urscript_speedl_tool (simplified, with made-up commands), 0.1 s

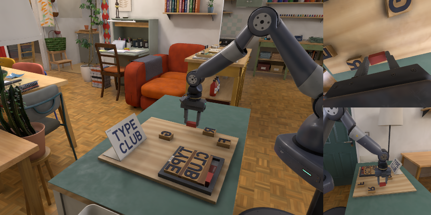R 157 470 941, -1 100 0, -90 -1 43, 49. Base. Camera 540, 1 39 92, 100 -2 0

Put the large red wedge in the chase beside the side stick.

speedl(in_tool([0.177, -0.115, -0.065, 0.03, -0.02, -1.13]), a=5)
rq_move(165)
set_base([0.000, 0.000, 0.00])
